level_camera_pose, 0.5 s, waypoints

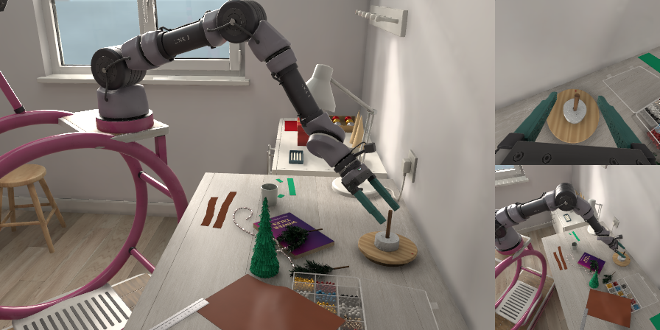R 355 522 1015, 60 64 -48, -62 0 -78, 80. Camera 646, 0 36 93, 100 1 0
R589631504560564452438500422080

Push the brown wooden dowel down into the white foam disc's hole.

R581614508560564452437500422080
